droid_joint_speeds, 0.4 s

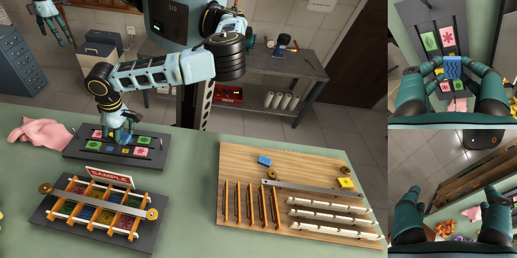R joints 130 84 -114 118 -79 101 125, 383 -361 1096, 0 0 -100, 0 100 0, 112, tips 19 -66 131, 19 66 131, -19 66 131, -19 -66 131. L joints 101 33 -111 92 -80 76 75, 500 138 968, -2 1 -100, 94 33 -1, 29, tips 18 22 131, 19 -23 131, -19 -22 131, -19 22 131. Torso joints 739. Base. Camera 715 554 1500, -56 -36 -75, -61 79 7

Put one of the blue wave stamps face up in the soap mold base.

[0.00, 0.00, 0.00, 0.01, 0.00, 0.00, 0.01, 0.00, 0.000, 0.000, 0.000, 0.000, 0.000, 0.000, 0.000, 0.000, 0.000, 0.000, 0.000, 0.000, -0.29, -0.36, -0.04, -0.46, -0.06, -0.17, 0.22, 0.88, 0.000, 0.000, 0.000, 0.000, 0.000, 0.000, 0.000, 0.000, 0.000, 0.000, 0.000, 0.000, 0.000, 0.000, 0.000, 0.000]
